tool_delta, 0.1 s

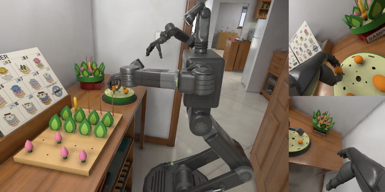R 88 264 1368, 0 100 0, -87 0 49, 96, tips 15 -12 123, 21 106 124, 4 106 125, -13 107 122, -28 104 102. L -178 449 1125, -24 97 -3, 96 24 12, 23, tips 15 -26 125, 24 -64 125, 6 -65 126, -10 -43 56, -22 -42 51. Base. Camera 536, 2 40 92, 100 -5 0

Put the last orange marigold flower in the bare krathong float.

R500500500 L500501507500500500485t500488497i499504499m500507498r500500500l501501501 B500500500
